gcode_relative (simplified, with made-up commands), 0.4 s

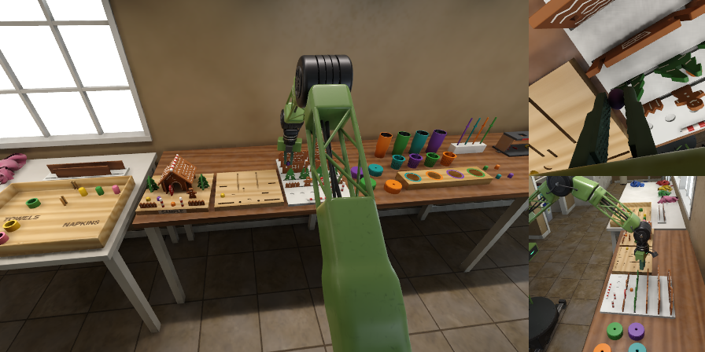R 1016 -41 79, 0 0 -100, -26 -97 0, 18. Base. Camera 27 185 757, 80 -9 -60, -11 -99 0

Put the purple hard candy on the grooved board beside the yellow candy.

G91 G1 X-34.3 Y73.0 Z22.1 A-0.5 B-0.4 C-8.0 S10.1
